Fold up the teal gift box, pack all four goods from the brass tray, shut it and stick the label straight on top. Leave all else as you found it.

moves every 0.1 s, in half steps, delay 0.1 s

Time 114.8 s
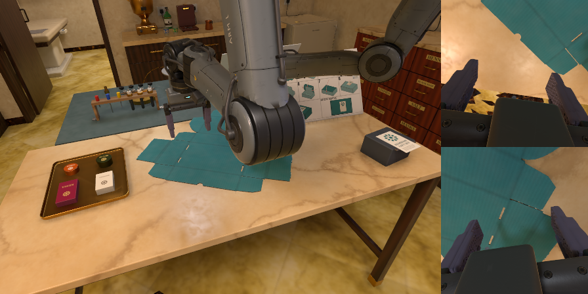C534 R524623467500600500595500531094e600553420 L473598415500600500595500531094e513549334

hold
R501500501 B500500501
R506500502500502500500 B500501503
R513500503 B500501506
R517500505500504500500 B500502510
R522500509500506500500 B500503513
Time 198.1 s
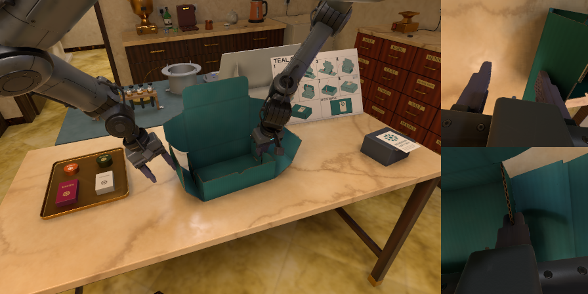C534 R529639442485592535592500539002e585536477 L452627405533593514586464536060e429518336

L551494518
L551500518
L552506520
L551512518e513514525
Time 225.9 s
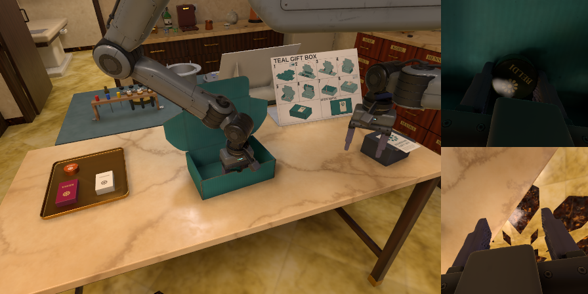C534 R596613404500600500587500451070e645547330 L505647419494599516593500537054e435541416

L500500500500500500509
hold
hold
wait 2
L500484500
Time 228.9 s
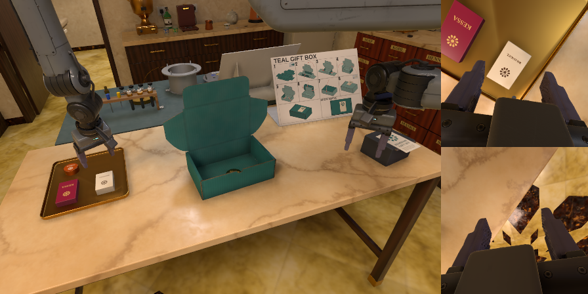C534 R596613404500600500587500451070e645546329 L392623421476594523571501570076e406481397

L385510545504486504500
L395522543504488504500
L413536535503490503500
L450550520
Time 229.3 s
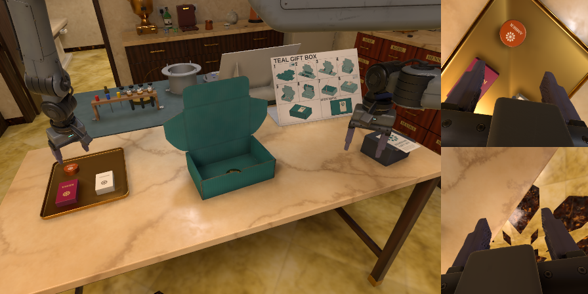C534 R596613404500600500587500451070e645546329 L367625430472593523564500577076e406489400

L485556505
L501536499
hold
hold
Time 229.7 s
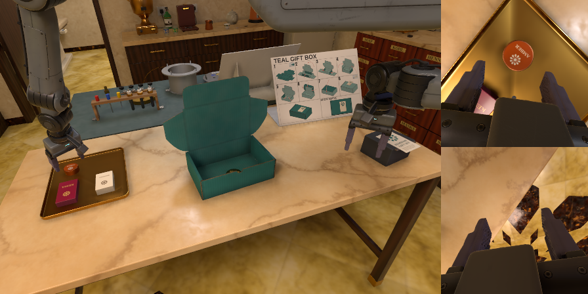C534 R596613404500600500587500451070e645546330 L361635433471593523562500578076e409501404

L501500499
L500508503
L491530513
L483550522
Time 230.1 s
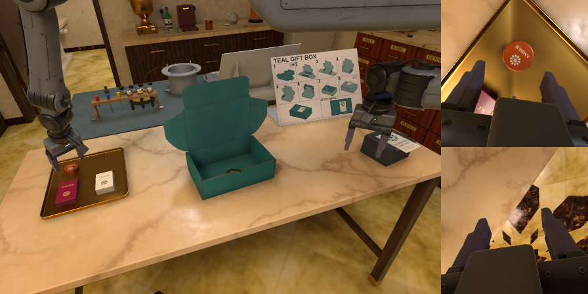C534 R596613404500600500587500451070e645546330 L360636433471593523562500578076e409502404

L486552522
L487540515501500501500
L492520506
hold
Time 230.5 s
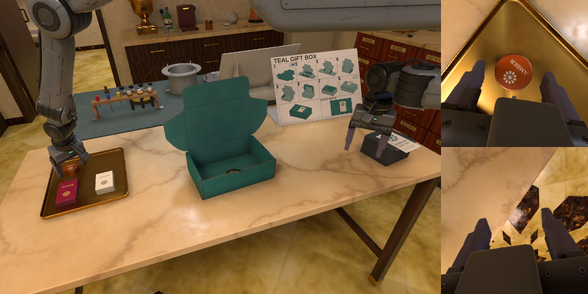C534 R596613404500600500587500451070e645546330 L357646437471593524562500578076e415516407

hold
L499500501500500500492
hold
hold
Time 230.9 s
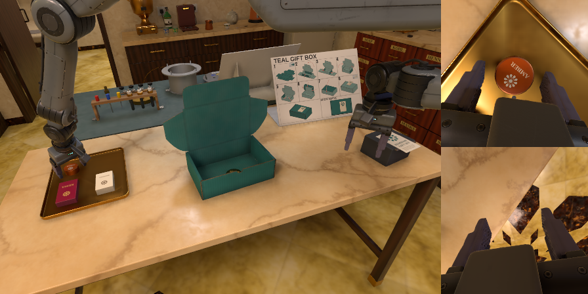C534 R596613404500600500587500451070e645546330 L356647437471593524562500578076e415518407

hold
L500500500500500500492
hold
L500500500500500500492
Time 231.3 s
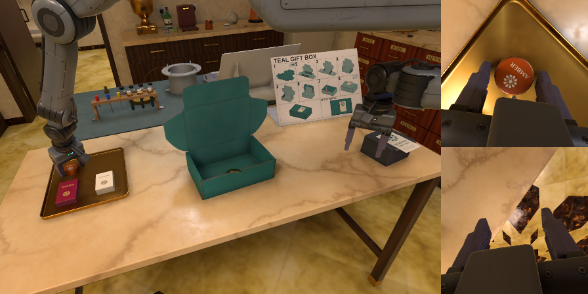C534 R596613404500600500587500451070e645546329 L357647437471593524562500578060e415518407

hold
L500500500500500500492
hold
L500500500500500500492
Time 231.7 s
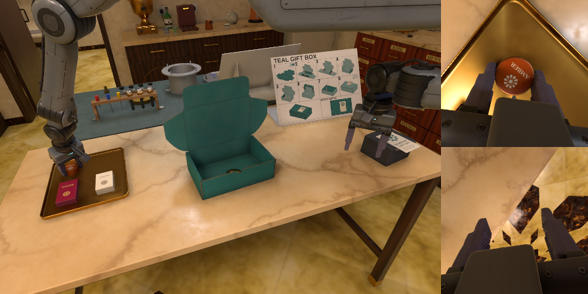C534 R596613404500600500587500451070e645546329 L357647437471593524562500578049e415518407

hold
hold
hold
L500466500
L505430497
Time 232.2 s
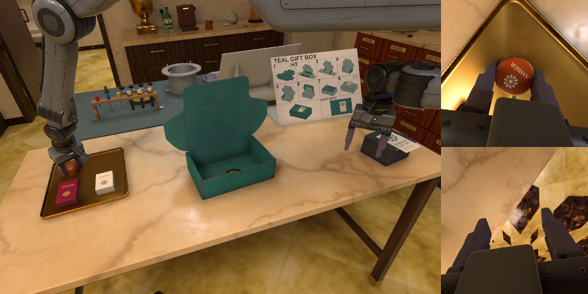C534 R596613404500600500587500451070e645546329 L357646437471593524562500578048e415518407

L521410489500502500500
L552414477500506500500
L587442462499510499500
L611474454499512499500
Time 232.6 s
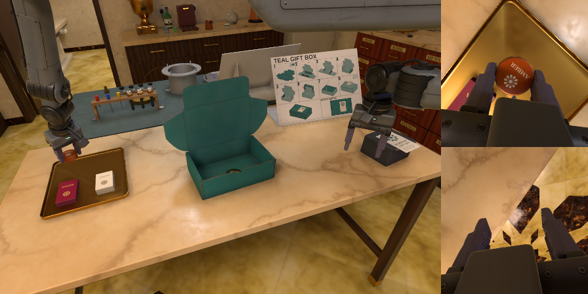C534 R596613404500600500587500451070e645546329 L365628434471592524565500576048e407495402

L620490449500512500500
L619492448501512499500
L617492449501512499500
L616490451500514500500
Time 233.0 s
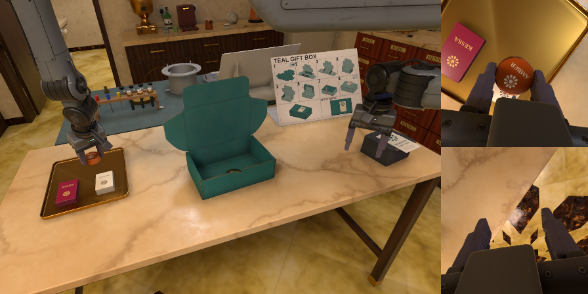C534 R596613404500600500587500451070e645546329 L391625423473593527571500570048e406485398

L617492449500514500500
L617492449500512500500
L617492449500512500500
L618490455500512500500
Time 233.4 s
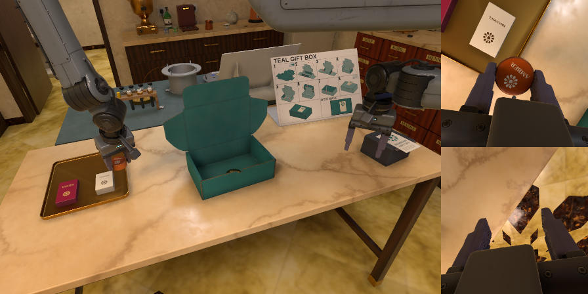C534 R596613404500600500587500451070e645546330 L418623412476593529578501563048e406485398

L621492466501512499500
L625494483501514499500
L625496507500514500500e516578512
L621496530500514500500e525582520
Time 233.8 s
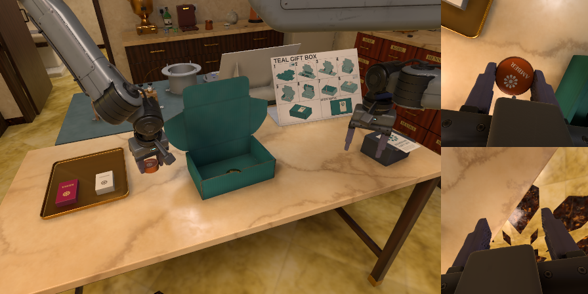C534 R596613404500600500587500451070e645546330 L445621406479593531584500555048e407497398

L618498551500514500500e530580524
L613500560500512500500e534578528
L611500564500512500500
L610500566500512500500
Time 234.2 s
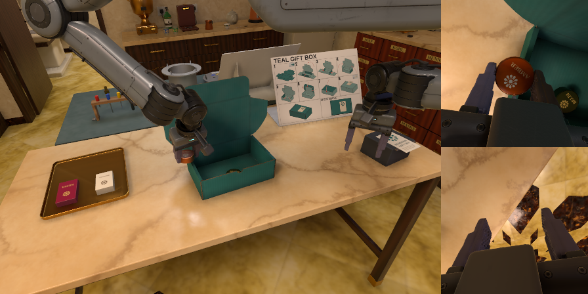C534 R596613404500600500587500451070e645547330 L471621417482593533589500546048e413515403

L612498567500512500500
L607504563501512499500
L581530548501508499500
L550556528500506500500
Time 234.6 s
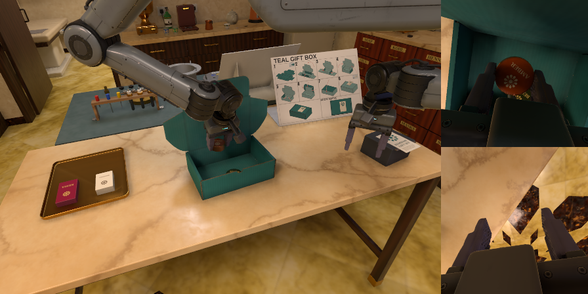C534 R596613404500600500587500451070e645547330 L495622432486593535593500538048e424531411

L520574510
L504580501
L499574499
L499562499
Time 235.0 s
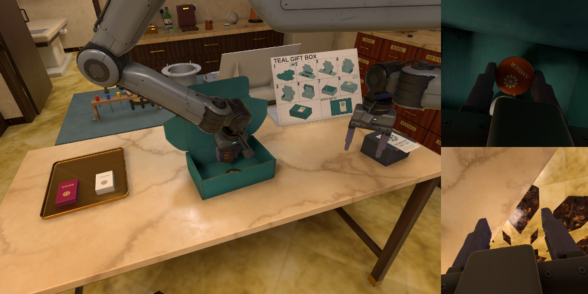C534 R596613404500600500587500451070e645547330 L499638434486593535593501536048e431541404

L499546499
L500530500
hold
L500502500
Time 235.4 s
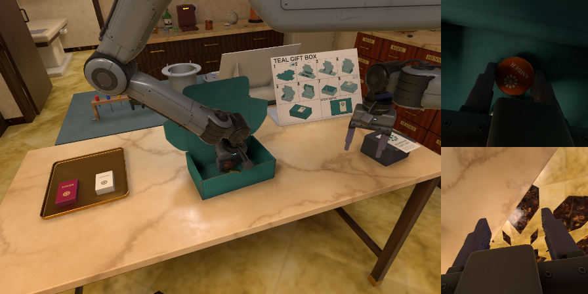C534 R596613404500600500587500451070e645547330 L499647434486593535593500536048e435545401

hold
hold
L500500500
hold
hold
hold
L500500500500500500510
L500500500500500500509
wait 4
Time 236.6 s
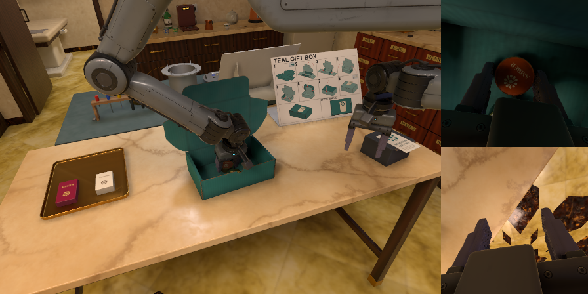C534 R596613404500600500587500451070e645547330 L499647434486593535593500536057e435545401

L500488500
L500458500
L499426499
L496398499
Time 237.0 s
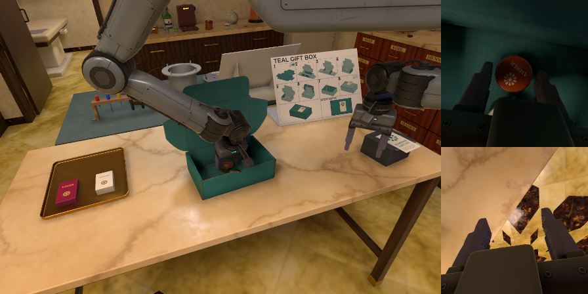C534 R596613404500600500587500451070e645547329 L499643434486593535593500536057e433544401

L478398489500500500527e461448541
L439432467e449432521
L405466448499500501500e440422489
L391488436497500500500e439414472
